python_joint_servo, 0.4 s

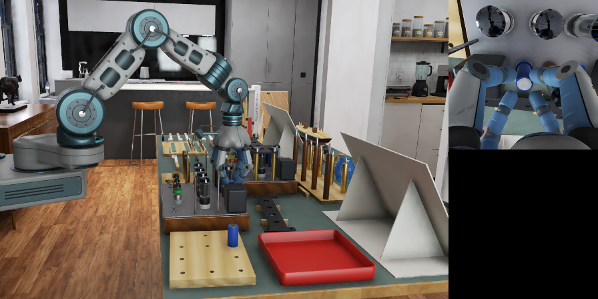R joints 64 -55 33 96 0 51 -33, 547 -213 132, 0 0 -100, 91 42 0, 33, tips 0 -26 156, 26 0 157, 0 26 157, -26 0 157. Torso joints 593. Base. Camera -113 -1197 470, 53 82 -21, 84 -54 2
arm.servo_j([1.118, -0.968, 0.573, 1.674, 0.003, 0.892, -0.581])
arm.gripper.move(0.033)
arm.move_thumb(0.000, -0.026, 0.156)
arm.move_index(0.026, 0.000, 0.157)
arm.move_middle(0.000, 0.026, 0.157)
arm.move_ring(-0.026, 0.000, 0.157)
torso.move(0.593)
base.move(0.000, 0.000, 0.000)

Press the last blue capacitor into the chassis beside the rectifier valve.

arm.servo_j([1.167, -0.913, 0.416, 1.655, 0.000, 1.067, -0.679])
arm.gripper.move(0.039)
arm.move_thumb(0.000, -0.029, 0.158)
arm.move_index(0.029, 0.000, 0.158)
arm.move_middle(0.000, 0.028, 0.158)
arm.move_ring(-0.028, 0.000, 0.157)
